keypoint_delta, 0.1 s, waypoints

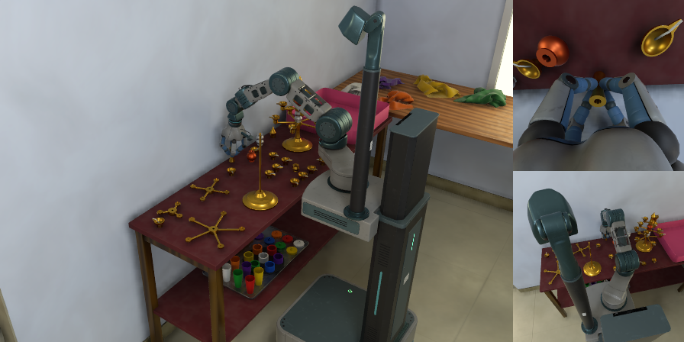R -117 1213 2222, -11 98 16, -99 -9 -8, 13, tips 0 -16 157, 16 0 157, 0 16 157, -16 0 158. Base. Camera 1273, 0 51 86, 100 0 0

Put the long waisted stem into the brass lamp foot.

R505477493488498499513501501t500508496i489500494m500488494r514500493 B500500500
